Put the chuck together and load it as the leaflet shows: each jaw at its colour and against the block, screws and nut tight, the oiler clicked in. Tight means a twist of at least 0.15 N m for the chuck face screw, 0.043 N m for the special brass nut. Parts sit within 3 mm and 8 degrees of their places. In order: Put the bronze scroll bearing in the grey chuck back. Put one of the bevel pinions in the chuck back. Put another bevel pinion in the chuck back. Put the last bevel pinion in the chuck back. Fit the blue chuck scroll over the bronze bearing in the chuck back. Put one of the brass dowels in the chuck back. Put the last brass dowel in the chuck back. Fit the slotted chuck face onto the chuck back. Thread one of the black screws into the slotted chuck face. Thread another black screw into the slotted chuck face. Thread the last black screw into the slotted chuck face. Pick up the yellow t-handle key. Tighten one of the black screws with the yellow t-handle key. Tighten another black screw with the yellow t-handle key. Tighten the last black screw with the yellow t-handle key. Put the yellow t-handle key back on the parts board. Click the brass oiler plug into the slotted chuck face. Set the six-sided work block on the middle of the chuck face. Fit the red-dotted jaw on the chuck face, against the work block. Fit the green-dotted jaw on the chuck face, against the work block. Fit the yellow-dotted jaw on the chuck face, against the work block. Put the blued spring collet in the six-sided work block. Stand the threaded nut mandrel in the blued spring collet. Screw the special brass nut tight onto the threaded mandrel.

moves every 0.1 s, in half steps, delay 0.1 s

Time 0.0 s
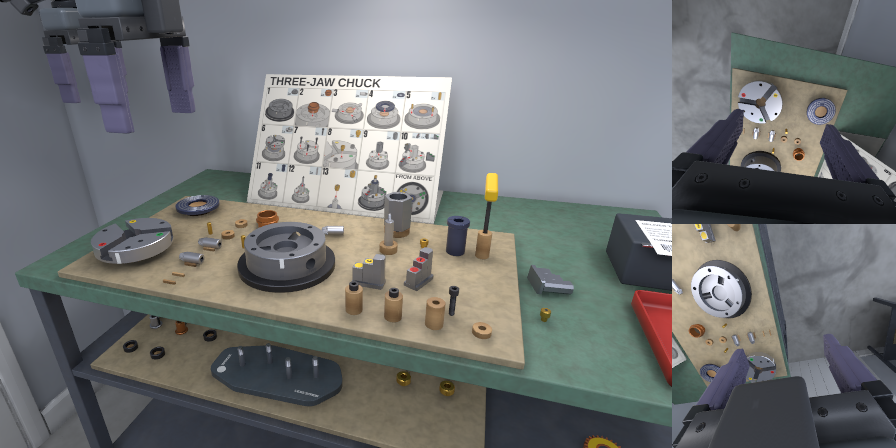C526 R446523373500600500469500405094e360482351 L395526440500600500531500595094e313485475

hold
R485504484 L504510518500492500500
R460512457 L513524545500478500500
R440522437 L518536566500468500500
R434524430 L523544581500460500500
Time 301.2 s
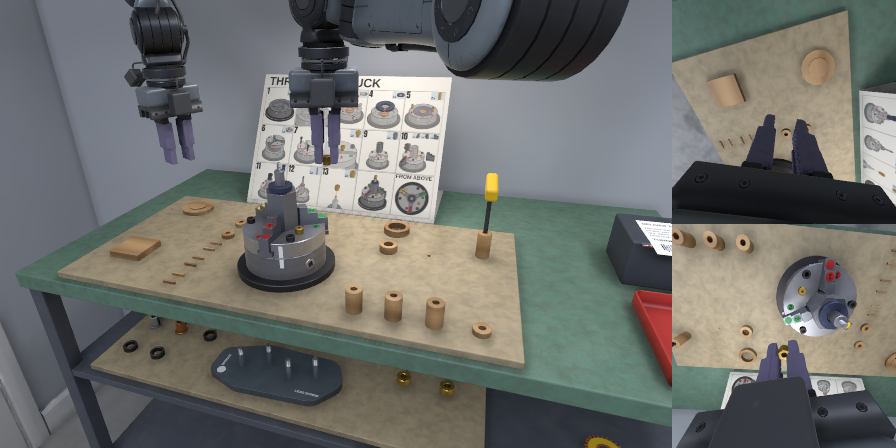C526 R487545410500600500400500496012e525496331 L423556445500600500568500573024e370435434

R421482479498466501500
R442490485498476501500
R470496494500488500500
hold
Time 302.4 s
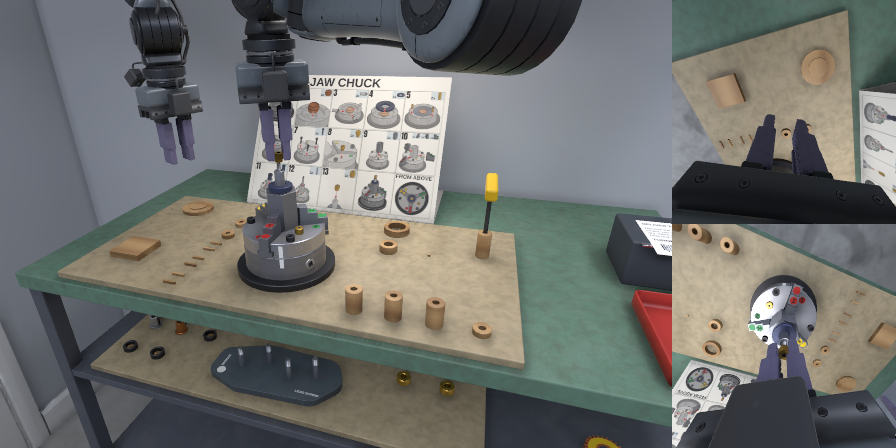C526 R474545407500600500403500477012e522495334 L423556445500600500568500573024e370435434

R500506500
hold
hold
hold
R500504500
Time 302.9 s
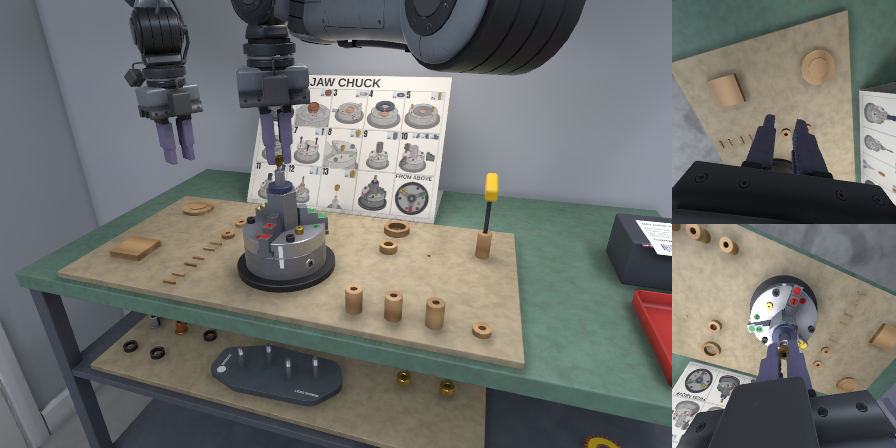C526 R474546407500600500403500477012e523495335 L423556445500600500568500573024e370435434

R500508500
hold
hold
hold
R500502500500526500500
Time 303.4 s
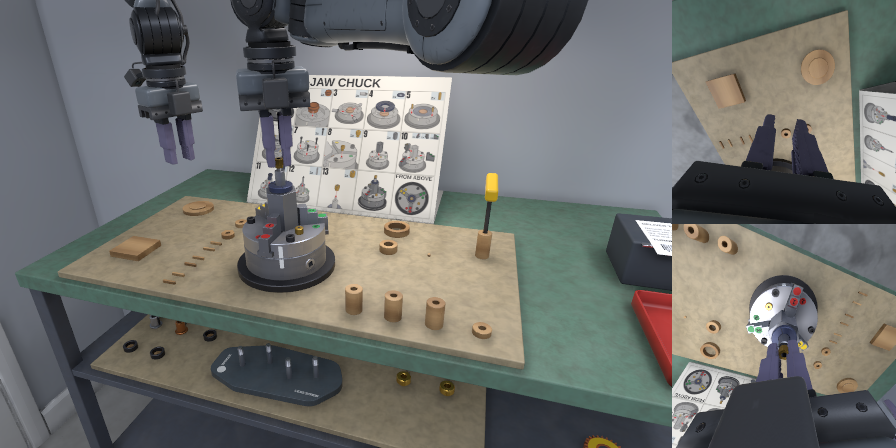C526 R474547407500600500403500477012e523495335 L423556445500600500568500573024e370435434

R500504500500556500500
R500506500500582500500
R500508500500600500500
R499508498500610500500
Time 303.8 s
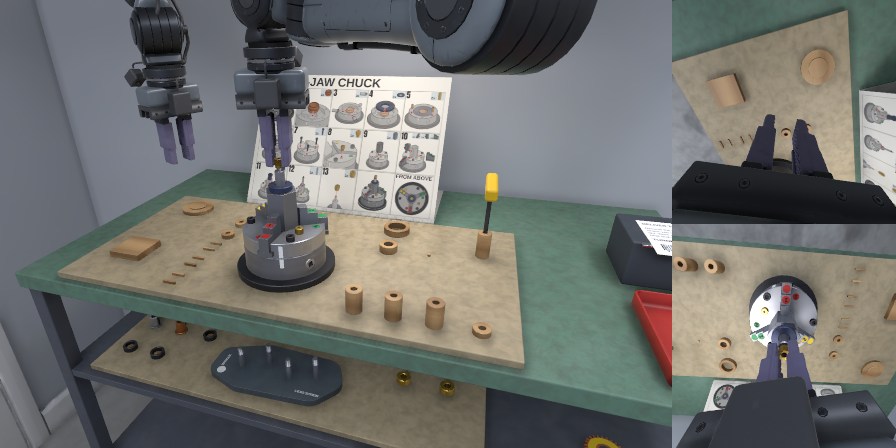C526 R474547407500600500401500515012e525495335 L423556445500600500568500573024e370435434

R499508498502612499500
R499508498502612499500
R499508498501612502500
R499508498501612502500
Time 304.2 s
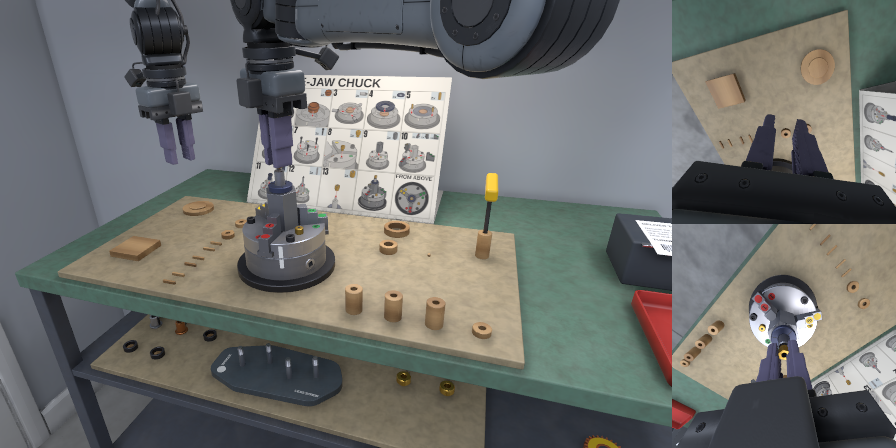C526 R474547407500600500455500589012e529496335 L423556445500600500568500573024e370435434

R499508498500612500500
R500508500500612500500
R500508500500612500500e510498516
R499508498501612502500e507498519
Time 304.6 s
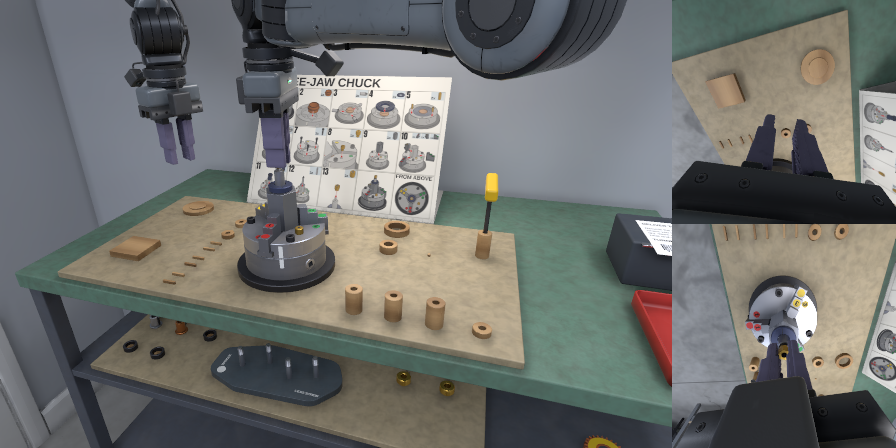C526 R474547407500600500537500593012e531496338 L423556445500600500568500573024e370435434

R499508498500610500500e504498518
R500508500500610500500e500498517
R500508500500612500500
R499508498500612500500
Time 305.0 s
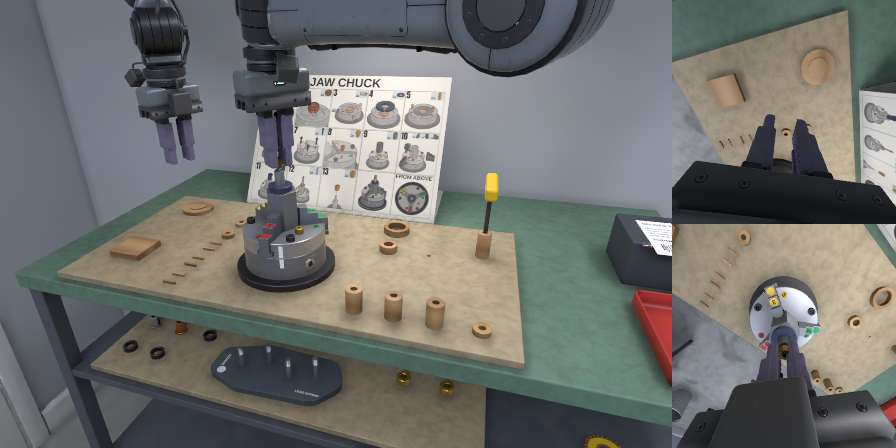C526 R474547407500600500594500534012e532495343 L423556445500600500568500573024e370435434

R499508498500612500500
R500508500500612500500
R500508500500612500500
R500508500500612500500
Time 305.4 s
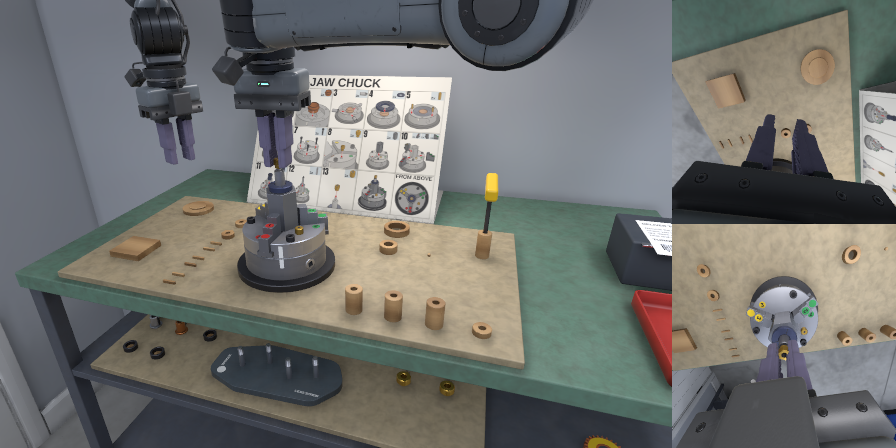C526 R474547407500600500588500452012e531494348 L423556445500600500568500573024e370435434

R499508498500612500500e491498505
R499508498500612500500e493500492
R501508497501612502500e494502489
R500508500501612502500e494502489
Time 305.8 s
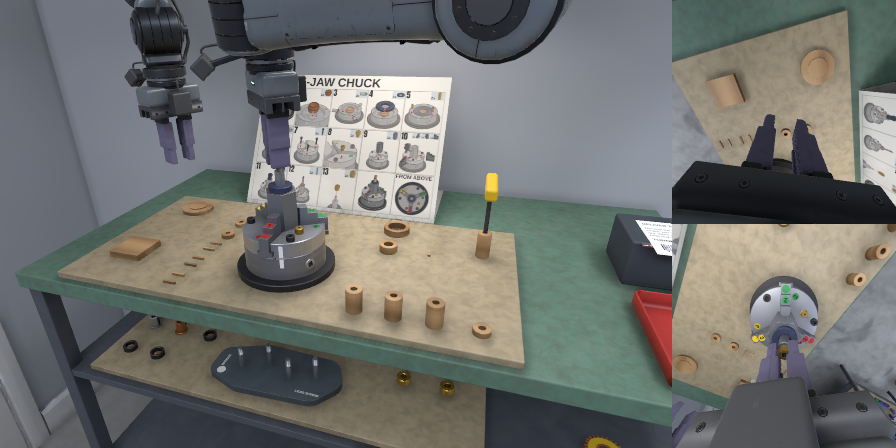C526 R474547407501600500522500402012e531493350 L423556445500600500568500573024e370435434

R500508500500612500500e494502489
R499508498500612500500e495502491
R501508497500612500500e495502491
R501506497500610500500e495502493
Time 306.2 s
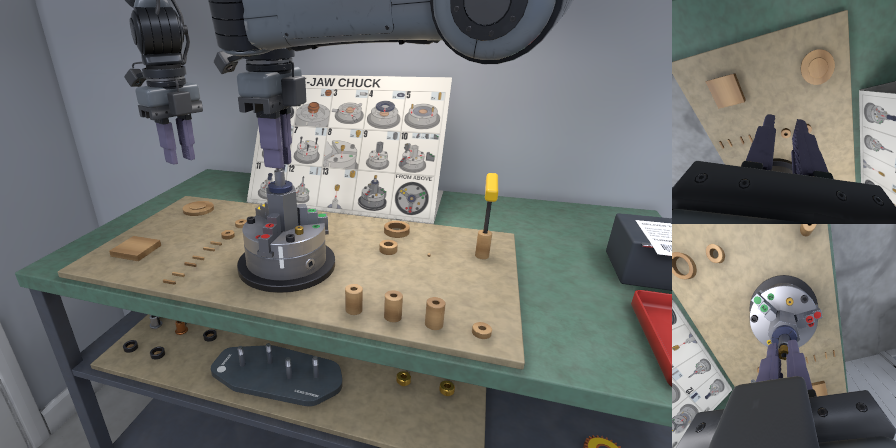C526 R474547407500600500441500419012e531494350 L423556445500600500568500573024e370435434

R502504499500606500500e497500497
R501502497500590500500
R499500498500570500500e501500502
R500500500500538500500
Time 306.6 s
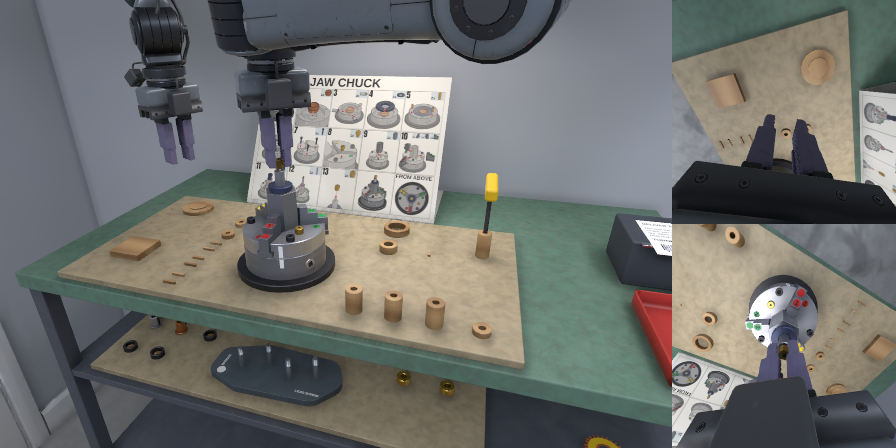C526 R474547407500600500404500473012e531493350 L423556445500600500568500573024e370435434

R500500500500512500500
hold
hold
R500500500500500500510
